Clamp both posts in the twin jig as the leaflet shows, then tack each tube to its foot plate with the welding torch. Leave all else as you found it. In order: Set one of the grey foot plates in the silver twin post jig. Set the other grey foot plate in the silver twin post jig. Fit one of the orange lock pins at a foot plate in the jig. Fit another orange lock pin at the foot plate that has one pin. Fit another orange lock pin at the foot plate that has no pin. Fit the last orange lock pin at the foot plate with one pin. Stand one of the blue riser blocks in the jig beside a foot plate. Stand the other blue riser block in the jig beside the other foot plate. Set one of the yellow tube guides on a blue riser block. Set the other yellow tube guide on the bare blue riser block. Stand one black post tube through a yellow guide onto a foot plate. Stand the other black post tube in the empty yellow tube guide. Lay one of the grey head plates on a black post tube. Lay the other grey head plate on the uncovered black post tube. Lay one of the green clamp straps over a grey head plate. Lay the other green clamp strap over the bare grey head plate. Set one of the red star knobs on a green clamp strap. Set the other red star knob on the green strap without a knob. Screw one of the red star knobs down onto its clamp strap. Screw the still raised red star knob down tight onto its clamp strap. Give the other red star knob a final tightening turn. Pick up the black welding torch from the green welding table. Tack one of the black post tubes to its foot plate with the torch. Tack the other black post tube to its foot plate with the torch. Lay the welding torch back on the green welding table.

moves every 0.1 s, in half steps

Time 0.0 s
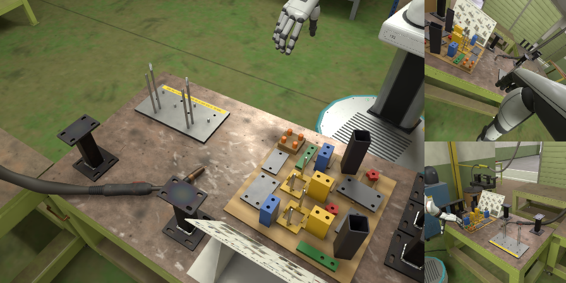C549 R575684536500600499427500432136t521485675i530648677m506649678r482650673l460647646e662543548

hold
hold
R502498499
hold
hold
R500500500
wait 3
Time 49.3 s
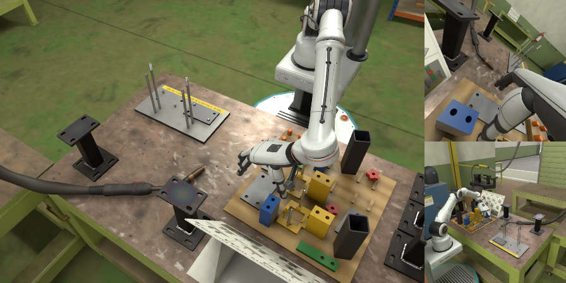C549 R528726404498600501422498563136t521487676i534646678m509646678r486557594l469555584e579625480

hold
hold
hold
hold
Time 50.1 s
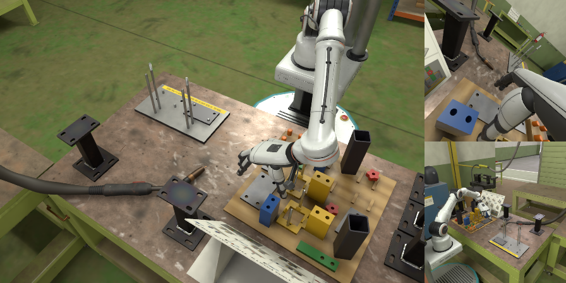C549 R528726404498600501422498563136t521487676i534646678m509646678r486557594l469555584e579625480

hold
hold
hold
hold
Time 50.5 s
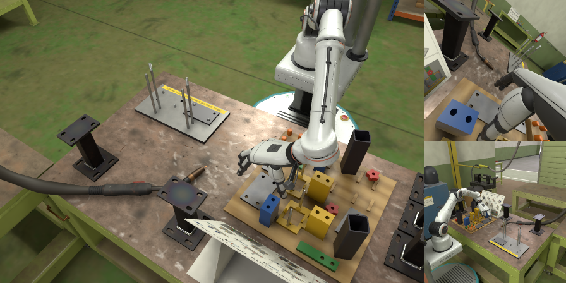C549 R528726404498600501422498563136t521487676i534646678m509646678r486557594l469555584e579625480

hold
hold
hold
hold
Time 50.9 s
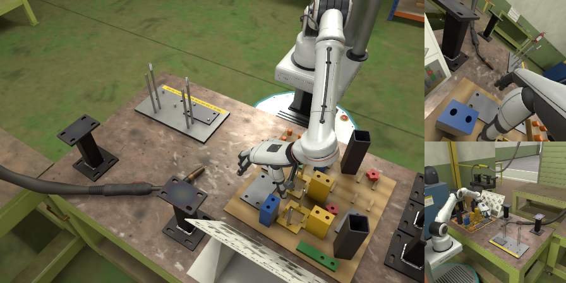C549 R528726404498600501422498563136t521487676i534646678m509646678r486557594l469555584e579625480

R497512504t500504500i500497500m500498499
R495528504499500498500t500509500i500492500m500492499
R495534504t500513500i500488500m500488500
R496528502t500512500i500489500m500487501
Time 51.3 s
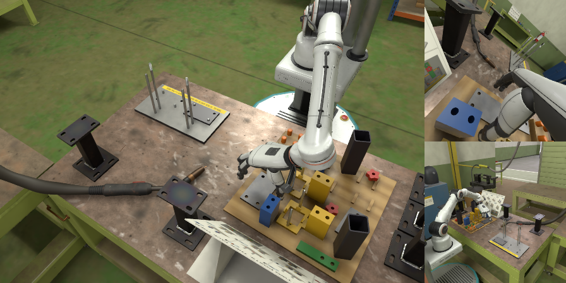C549 R528731404499600501422498563124t522494677i534639678m509640677r486557594l469555584e578627479

R498526501t500513500i500489500m500487501
R499522503t500507500i500489500m500489500
R499512503t500506500i500496500m500495500
R499502503i500496500m500497500
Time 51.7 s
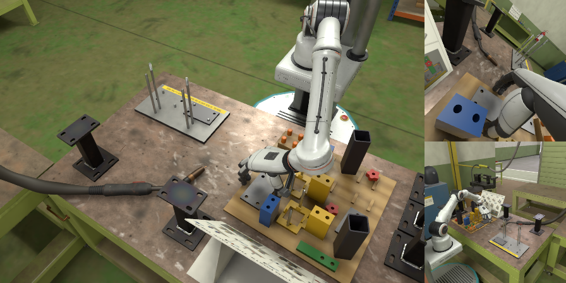C549 R527736404499600501422499563095t521508676i534624678m509624678r486557594l469555584e578629478

Rt500508500m500497499r500500499l501501499
Rt501517500i499493500m500493499r500500496l501501497
Rt501520499i499492500m500491499l502501496
R499502503t500512500i500494500m500494500r500500496l501501496
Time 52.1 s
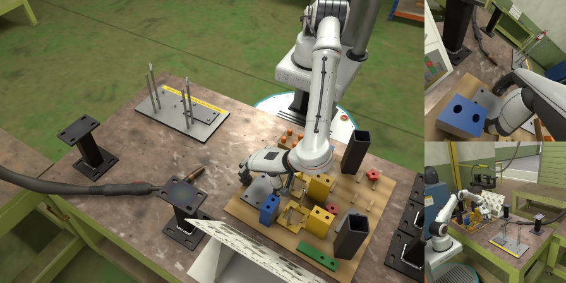C549 R528736404499600500422499563077t522520676i533618678m509617677r486557591l470556581e578629478

R499504503t500508500i500495500m500495500r500500496l501501496
Rt500504500r500500496
Rt500505500i500497500m500497500r500501496l500501497
Rm500497500
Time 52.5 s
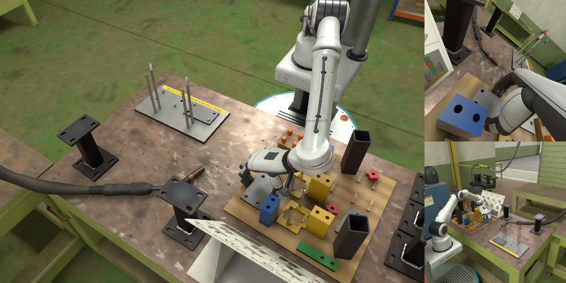C549 R528736403499600500422500563072t521521677i533614678m509613677r486557586l470557577e578629478

Rt500506499r499502499
Rt501507499m500497500l500500501
R496504506i500498500
R485504514
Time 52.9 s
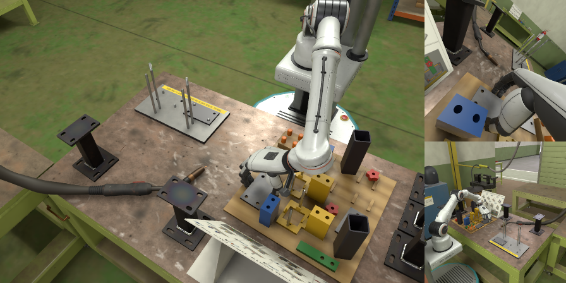C549 R527736404499600500422499563071t521520676i533613678m509612678r486559585l469558577e578629478

R470504526l501499501
R457504535501498502500
R453504536500496500500
R457504535503496501500
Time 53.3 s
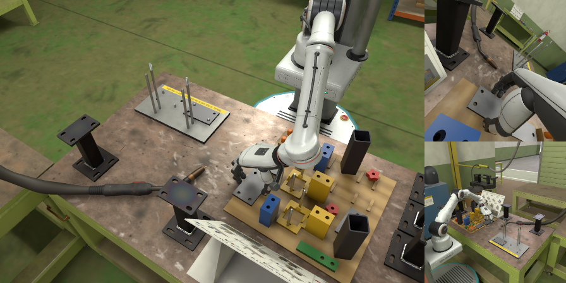C549 R520736409500600499421500562071t521519676i533612678m509611677r486559586l470557578e574625481

R464502531
R477502520t500509500
R490504512501500502500
hold
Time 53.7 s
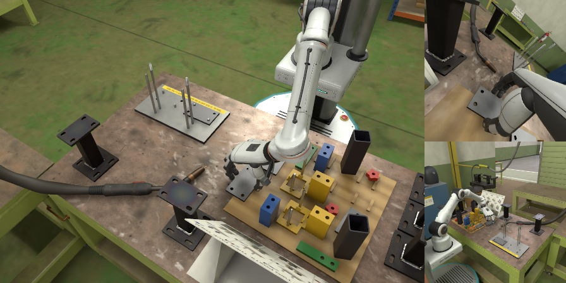C549 R515736412500600500421500561071t521519676i533612678m509611678r486559586l470557578e572623483

hold
R493504508500500500500
R490504512498500496500
R490504512497500495500
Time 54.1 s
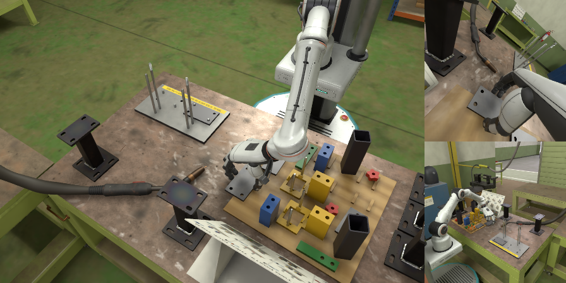C549 R514736413501600499421502561071t521519677i533612678m509612678r486559586l470557578e572622483

R494502510497500495500
R494502510497500495500t501511500l500500499
R491502509496500495500t501512499i500498500m500498500r500501499
R491502509496500495500m500497500r500501498l500501498
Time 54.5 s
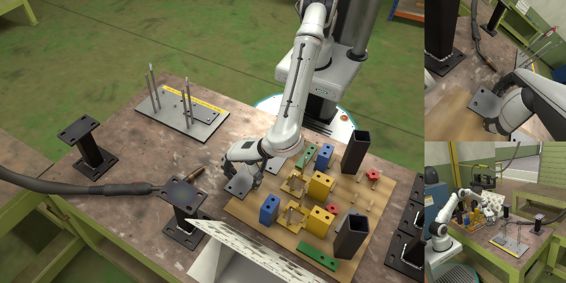C549 R513736413506600496421507560071t521520677i533612678m509612678r486559585l469557577e570621485

R493502508495500494500t501513498i500497499m500496499r500501497l501501498
R494502510495500494500t501514498i500496499r500501497l501501497
R494502510496500495500t501515498m500495499r500501497
R493502508497500495500t501514499l500501498
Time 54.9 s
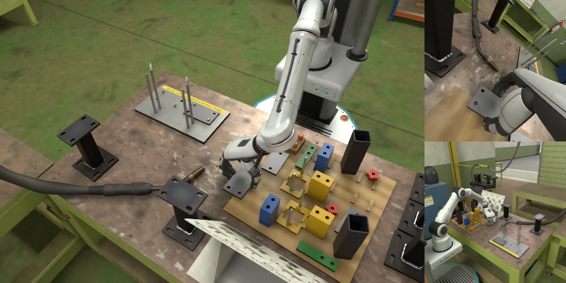C549 R512737414510599492421513560070t522520676i533612678m509612677r486560582l469558574e569619487

R493502508497500495500r499501498
R490502512l500501499
R486504513
R485504514501500502500t500509499i500499500m500498500
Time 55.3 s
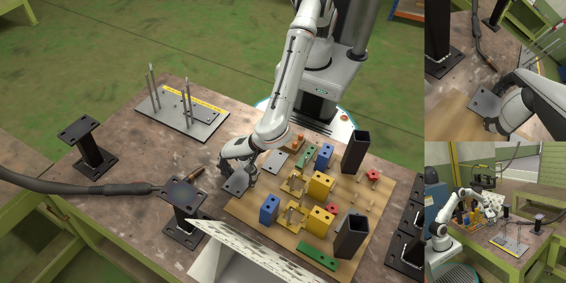C549 R511737415512599491421516560069t522521677i533611677m509611677r485561580l469559573e567618489

R486506516504500505500t500507500i500501501m500499500r500499502l501499502
Rr500499503l501498503
R496504506r500499503
Rr500499503l501499502
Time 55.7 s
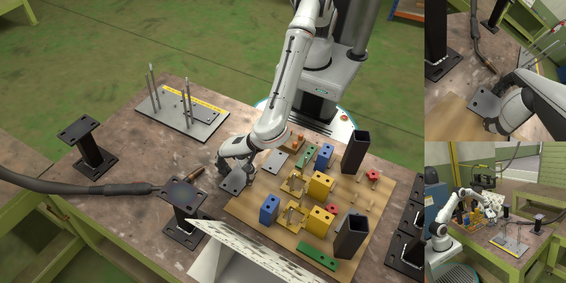C549 R509737417511599492421514560070t522520677i534612678m509612678r485560583l469558575e567618489

Rl501500502
Rt501506500l501500501
Rt500502500r500500499l500500499
Rt500499500m500501500
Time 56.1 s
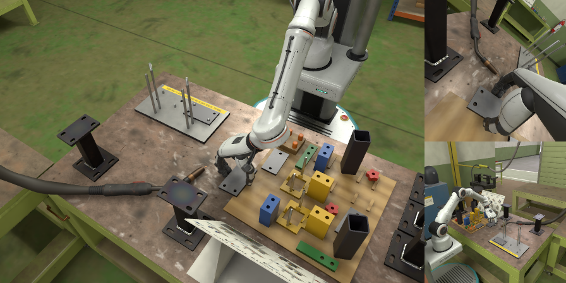C549 R509737417511599492421514560070t521520677i534612678m509611677r486559585l469557577e567618489

Rt500499500i500502500m500502500
Rt500499500i500503500m500503500
Rt500499500i500505500m500503500
Rt500496500i500509500m500505500r500500501l500500501
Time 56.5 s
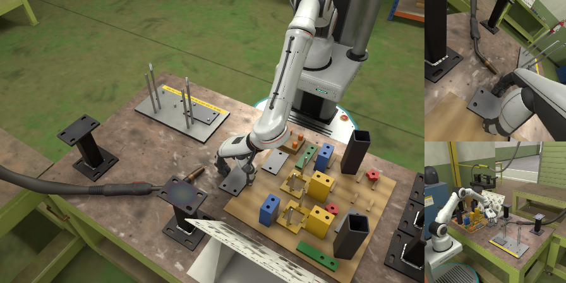C549 R508737417510599492421513560074t521517677i533611678m509614677r486559584l469557576e567618489

Rt500494500i500511500m500506500r500498504l501498503
Ri500512500r500499506l502497504
Rt500498500i500511500r500499506l502498504
Ri501509500r500501505l501500502
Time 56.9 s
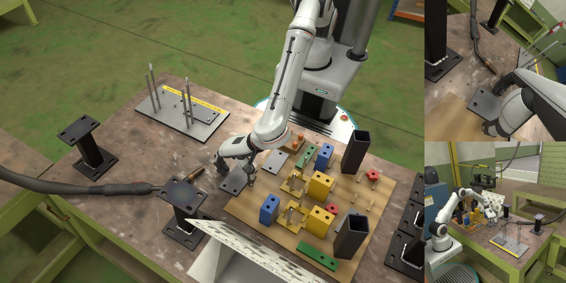C549 R509737417510599492421512560086t521512677i533619678m509620677r486557589l470555580e567618488

Ri501508500r500500503l500500502
Rr500500503l500500502
Rt501501500l500500502
Rl501501502
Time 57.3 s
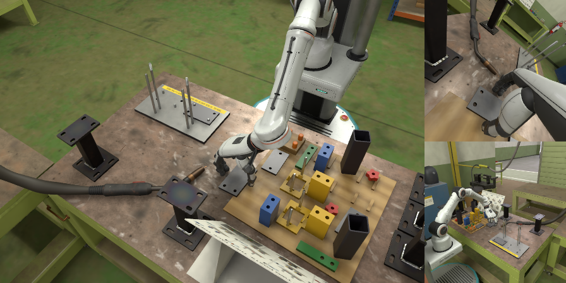C549 R509737417509599493421512560087t521512677i534621678m509620677r486557593l470555583e567618488

Rt500501500
Ri500504500l500501501
Rl500500501
hold
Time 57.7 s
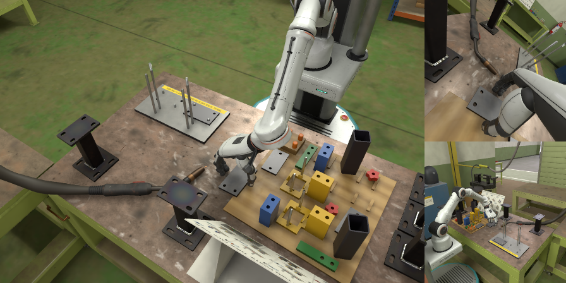C549 R509737417509599493421512560086t521513677i534622678m509620677r486557594l470556584e567618488

hold
Ri501503500
hold
hold
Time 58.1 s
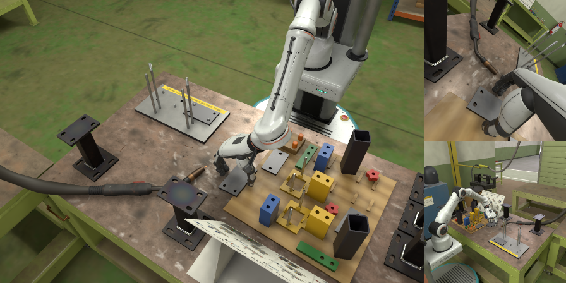C549 R509737417509599493421512560086t521513677i534621678m509620677r486557594l470555585e567618488

hold
Ri500502501
hold
hold
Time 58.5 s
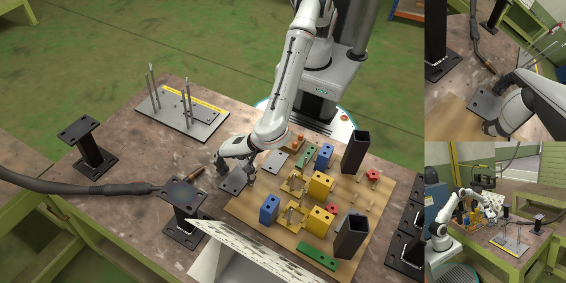C549 R508737417509599493421512560086t521513677i534621678m509620677r486557594l470555585e567618488

R502488504
R503470501i500502500
R507458492499494498500i500499499
R516458483500486500500i500498499
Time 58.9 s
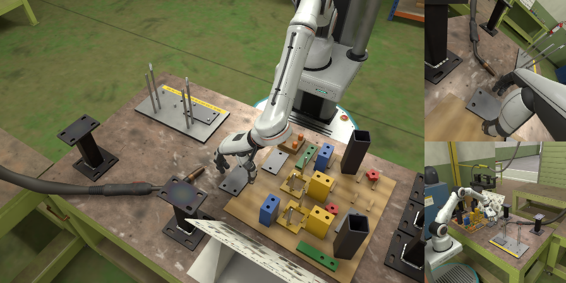C549 R509732417510599493420512559087t521513677i534622678m509620677r486557594l470555585e568616490

R529458472499476503500i500498500
R536454464500470504500i500499500
R541452457500466504500
R543454456502464504500
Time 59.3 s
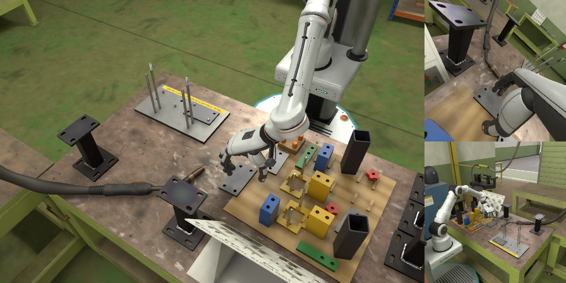C549 R517722409509599495409510540086t521513677i534620678m509620677r486557594l470555585e574612492

R545452456500464504500
R545454456499464503500
R543458456500464500500
R543462456500464500500
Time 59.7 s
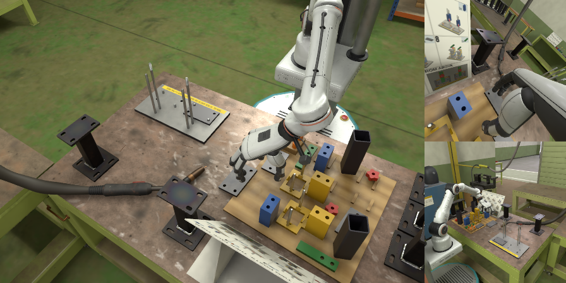C549 R526713399507600498401507514086t521513677i534620678m509620677r486557594l470555585e579609494

R546466457498464501500
R548470457498464501500
R546474457498464501500
R546476457496464502500
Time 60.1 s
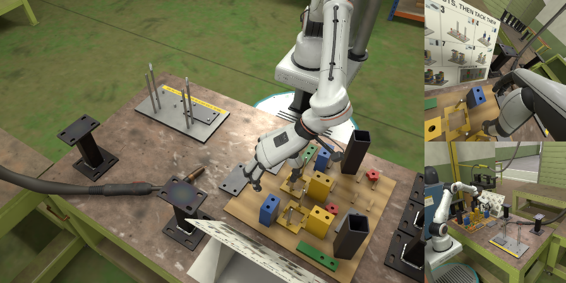C549 R537707390506600501401506486086t521513677i534620678m509620677r486557594l470555585e584607495

R547478459496464502500
R548480461497464504500
R548482461497464504500
R548484461497464504500
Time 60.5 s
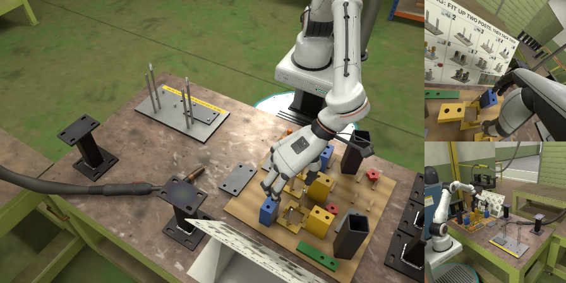C549 R547703381503600502409503459086t521513677i534620678m509620677r486557594l470555585e587606495

R546486462497464504500
R549488463496464502500
R549488463495464503500
R549488463495464503500
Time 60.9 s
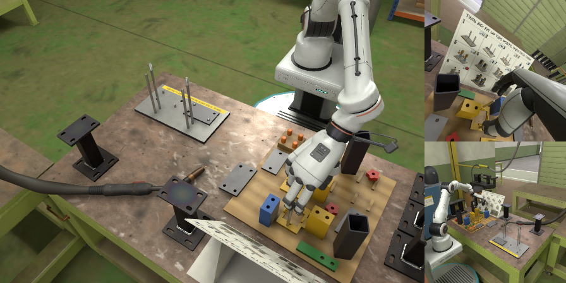C549 R558700372499600501423500436086t521513677i534620678m509620677r486557594l470555585e589606495

R544490467496468500500
R538492473496474500500
R526494481497482499500
R516494488497488499500
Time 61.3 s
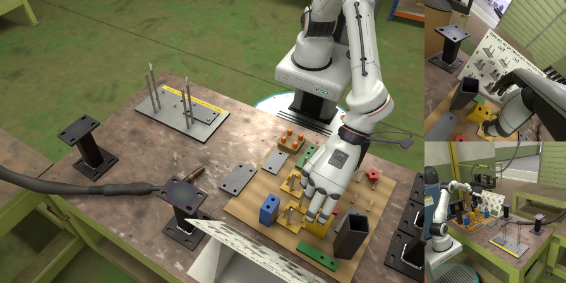C549 R567699366498600499438498422086t521513677i534620678m509620677r486557594l470555585e591607494

R506496495
R503498501
hold
hold
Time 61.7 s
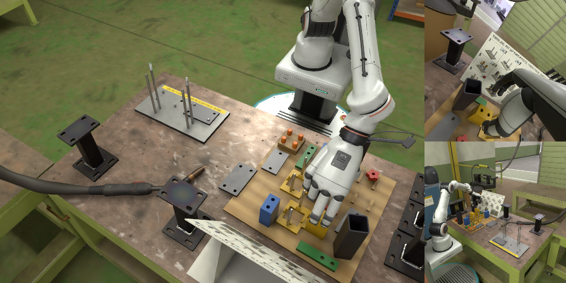C549 R568699365498600498440498420086t521513677i534620678m509620677r486557594l470555585e591607494

hold
B499494500
B498484500
B496472500
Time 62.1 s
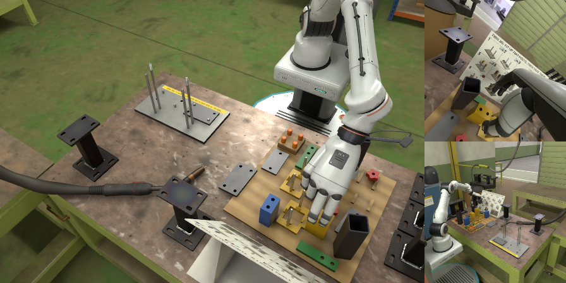C549 R566699367498600499440498420086t521513677i534620678m509620677r486557594l470555585e589607496

B495461500
B493452500
B492445499
B491439499
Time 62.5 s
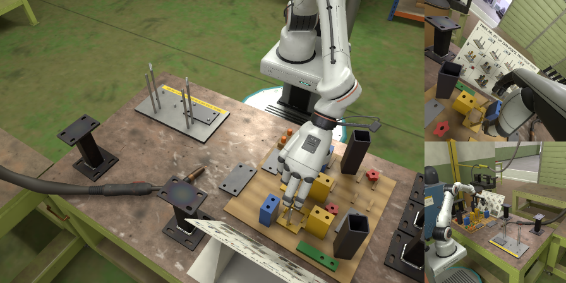C549 R550699380498600499439498420086t521513677i534620678m509620677r486557594l470555585e574607510

B491436500
B491436500
B491436500
B492439500
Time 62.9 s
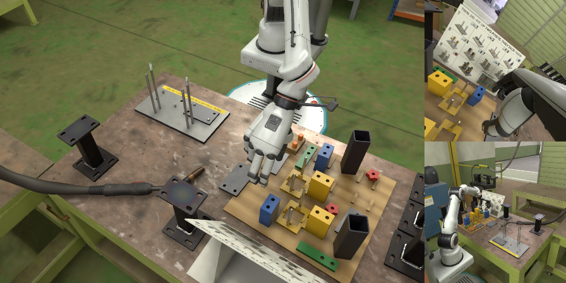C549 R529699399499600498439498420086t521513677i534620678m509620677r486557594l470555585e553607529

B493443500
B493451499
B494460499
B496471500
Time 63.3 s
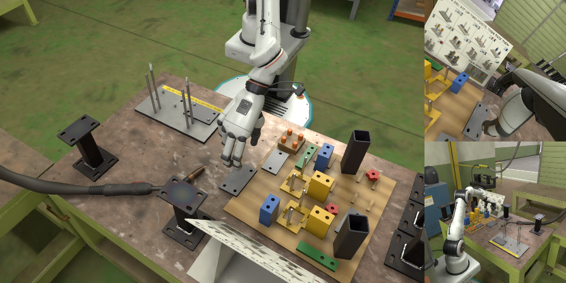C549 R513699414499600498439498421086t521513677i534620678m509620677r486557594l470555585e536607543

B498482500
B499493500
hold
hold
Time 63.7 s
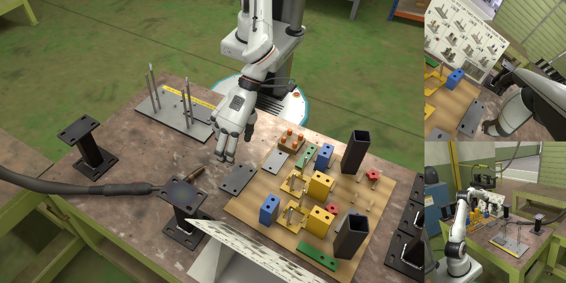C549 R509699417499600498439498421086t521513677i534620678m509620677r486557594l470555585e533607546

hold
hold
hold
hold
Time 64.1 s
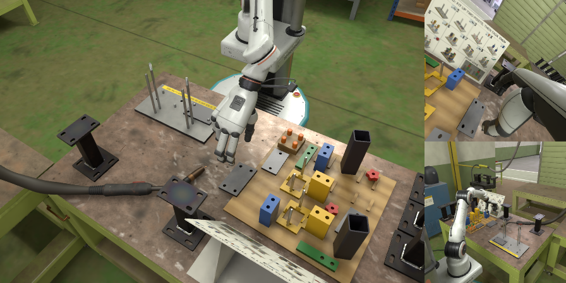C549 R509699417498600498439498421086t521513677i534620678m509620677r486557594l470555585e533607546

hold
hold
hold
hold
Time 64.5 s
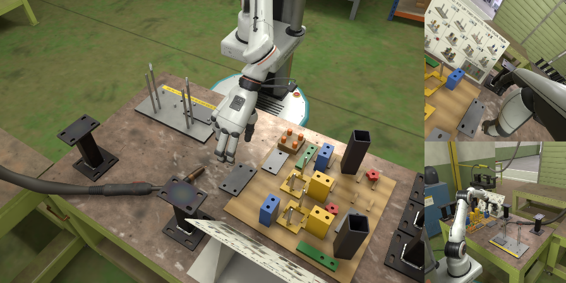C549 R509699417499600498439498421086t521513677i534620678m509620677r486557594l470555585e533607546

hold
hold
hold
hold
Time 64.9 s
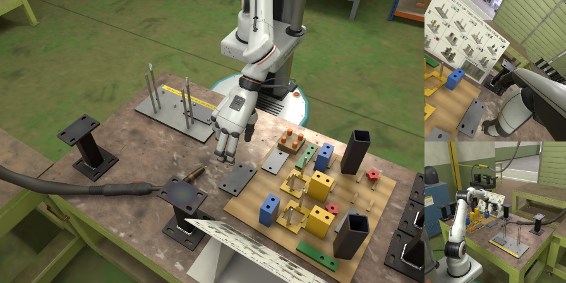C549 R509699417498600498439498421086t521513677i534620678m509620677r486557594l470555585e533607546

R501508502t500497500i500503500m500503500
R500520500t500491500i500508500m500509500
R500532500t500486500i500513500m500514500
R498536501t500483500i500515500m500517500
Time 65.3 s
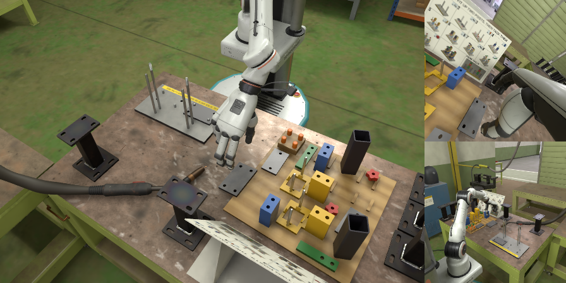C549 R509703416498600498439498420103t521505677i534628678m509629678r486557594l470555585e533608545

R499542503502500499500t500483499i500514500m500517500
R498546501t500486498i500513499m500515500
R500552500
R501554502497500499500i500505499
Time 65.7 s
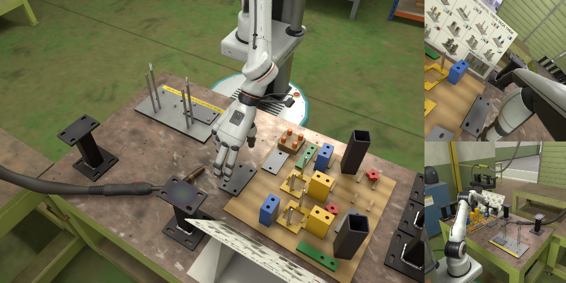C549 R509714416499600500439499420136t521486675i534646677m509648678r486557594l470555585e533611541

R501550502
R499542503
R499536503496500502500
R499530503
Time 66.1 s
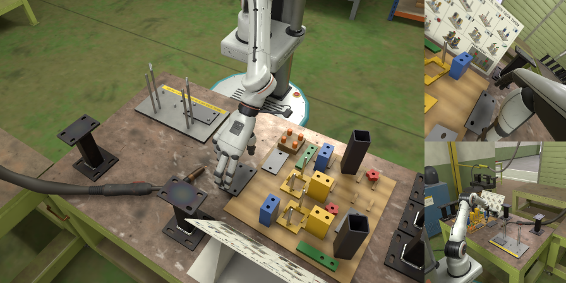C549 R509724416499600498439498421136t521485675i534648677m509649678r486557594l470555585e532614539

R501520502
R501516502
hold
hold
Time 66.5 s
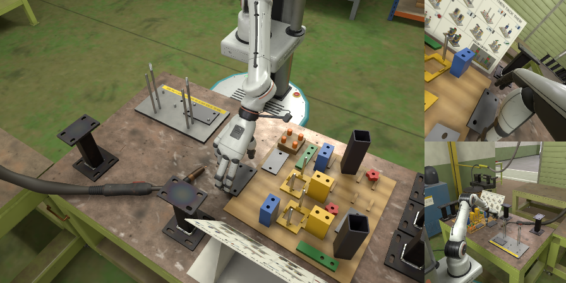C549 R509728416499600498439497421136t521485675i534648677m509649678r486557594l470555585e532616537

hold
hold
hold
hold
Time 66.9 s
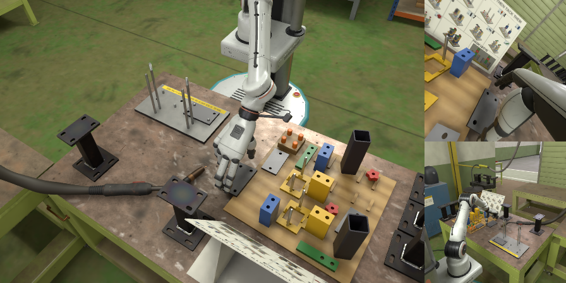C549 R509728416499600498439497421136t521485675i534648677m509649678r486557594l470555585e532615537

hold
hold
R499498503
hold
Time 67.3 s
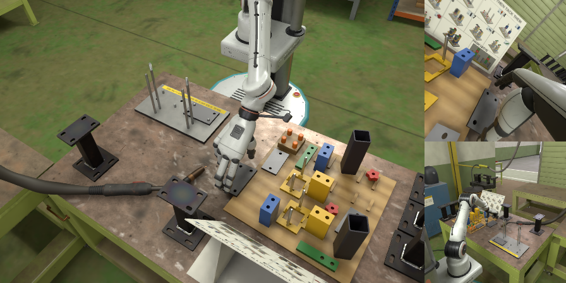C549 R509728416499600498439497421136t521485675i534648677m509649678r486557594l470555585e532615537

hold
hold
hold
hold
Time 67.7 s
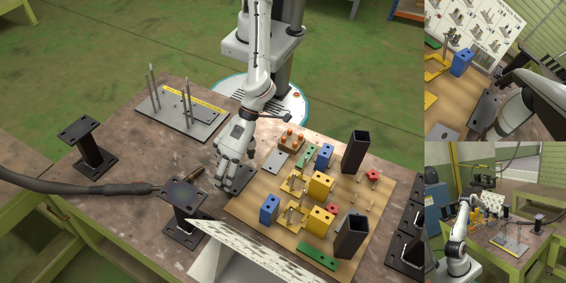C549 R509728416499600498439497421136t521485675i534648677m509649678r486557594l470555585e532615537

hold
hold
hold
hold
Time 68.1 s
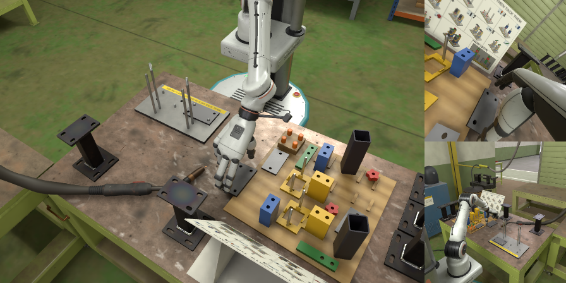C549 R509728416499600498439497421136t521485675i534648677m509649678r486557594l470555585e532615537

hold
hold
hold
hold
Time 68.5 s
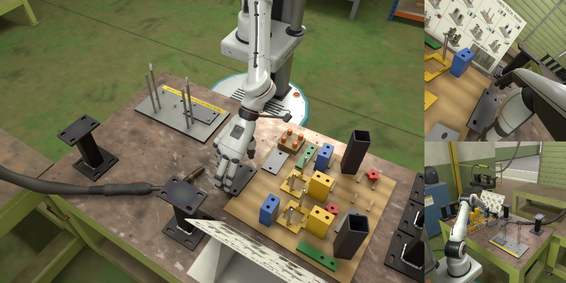C549 R509728416499600498439497421136t521485675i534648677m509649678r486557594l470555585e532615537

hold
hold
hold
hold
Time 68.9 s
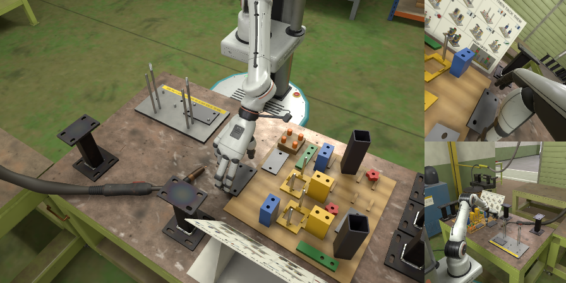C549 R509728416499600498439497421136t521485675i534648677m509649678r486557594l470555585e532615537

hold
hold
hold
hold
